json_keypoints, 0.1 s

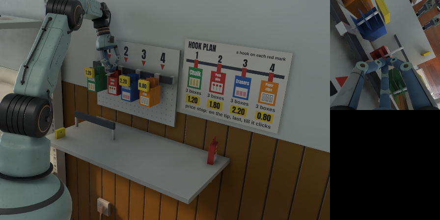R 522 146 295, -5 -35 -94, -51 82 -27, 0, tips 0 -7 145, 8 4 147, -6 3 145. Base. Camera -575 -799 626, 81 48 -34, 53 -85 6
{"arm": {"points": [528.0, 187.8, 407.9, 527.1, 138.2, 298.1, 516.9, 154.5, 292.7], "thumb": [0.0, -7.0, 145.4], "index": [7.5, 4.1, 147.1], "middle": [-6.0, 3.0, 145.4]}, "base": [0.0, 0.0, 0.000]}

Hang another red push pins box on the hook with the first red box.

{"arm": {"points": [526.2, 188.0, 407.8, 525.8, 138.3, 298.2, 515.6, 154.6, 292.6], "thumb": [0.0, 2.6, 139.7], "index": [-6.6, -7.9, 137.0], "middle": [5.0, 2.9, 140.3]}, "base": [-0.2, 0.1, 0.000]}
